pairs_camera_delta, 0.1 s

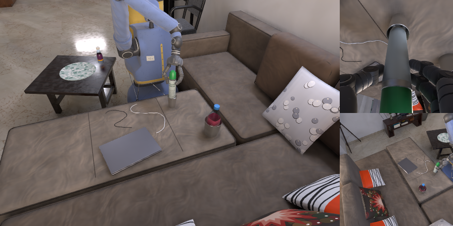R 17 -217 1417, -11 98 15, 98 13 -14, 41, tips 0 -33 176, 15 32 178, -15 29 178. Camera 1018, 1 -73 -68

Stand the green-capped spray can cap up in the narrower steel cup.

position x=+0 y=+18 z=+18 rotation rx=+0.0 ry=+0.0 rz=+0.0 grip=-15 thumb thumb_x=+0 thumb_y=+21 thumb_z=-6 index index_x=+0 index_y=-18 index_z=-5 middle middle_x=+0 middle_y=-16 middle_z=-4
